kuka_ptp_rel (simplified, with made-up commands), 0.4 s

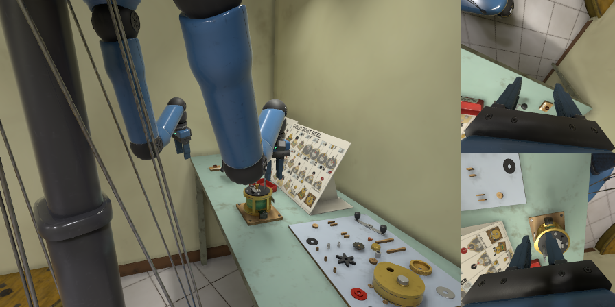R joints -31 20 90 0 -110 -37, 480 27 172, 0 0 -100, -93 37 0, 31. L joints 43 7 105 0 -104 -45, 390 504 163, 11 10 -99, 2 99 10, 64. Torso joints 787. Base. Camera -166 -581 527, 58 76 -30, 79 -61 -3

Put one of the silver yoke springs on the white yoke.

R: PTP_REL {A1 10.44, A2 -5.47, A3 1.88, A4 0.25, A5 3.65, A6 -10.86}
